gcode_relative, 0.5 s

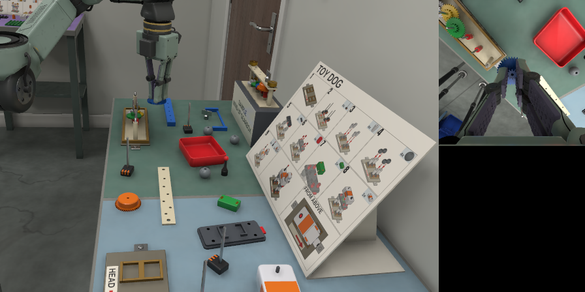R 562 -69 150, 1 0 -100, 59 -81 1, 11. Base. Camera 276 -950 497, 42 78 -46, 90 -43 10

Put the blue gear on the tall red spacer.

G91 G1 X-19.3 Y85.5 Z-32.9 A-0.1 B0.3 C19.9 S0.4
